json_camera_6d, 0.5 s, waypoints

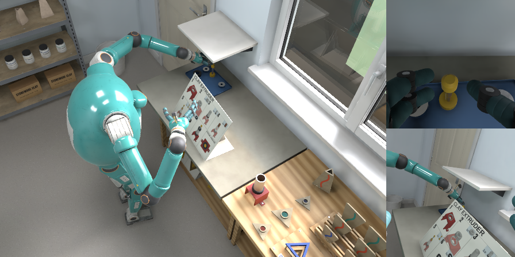R -61 -99 1650, 3 -73 68, 96 -18 -22, 126, tips 0 -75 146, 12 74 147, -12 74 147. L 102 -439 2314, 72 8 69, 46 69 -56, 34, tips 0 26 145, 12 -25 146, -12 -25 146. Base. Camera 1665, 1 -63 -78
{"right": {"position": [-0.061, -0.099, 1.650], "rotation": [-0.284, -0.662, -0.694, 0.958, -0.177, -0.224], "gripper": 0.126, "thumb": [0.000, -0.075, 0.146], "index": [0.012, 0.074, 0.147], "middle": [-0.012, 0.074, 0.147]}, "left": {"position": [0.102, -0.439, 2.314], "rotation": [0.519, -0.721, -0.460, 0.464, 0.689, -0.557], "gripper": 0.034, "thumb": [0.000, 0.026, 0.145], "index": [0.012, -0.025, 0.146], "middle": [-0.012, -0.025, 0.146]}, "base": [0.000, 0.000, 0.000]}

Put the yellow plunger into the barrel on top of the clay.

{"right": {"position": [-0.061, -0.099, 1.649], "rotation": [-0.285, -0.661, -0.694, 0.958, -0.178, -0.224], "gripper": 0.126, "thumb": [0.000, -0.075, 0.146], "index": [0.012, 0.074, 0.147], "middle": [-0.012, 0.074, 0.147]}, "left": {"position": [0.114, -0.430, 2.334], "rotation": [0.593, -0.702, -0.394, 0.458, 0.697, -0.552], "gripper": 0.035, "thumb": [0.000, 0.026, 0.145], "index": [0.012, -0.026, 0.146], "middle": [-0.012, -0.025, 0.147]}, "base": [0.000, 0.000, 0.000]}
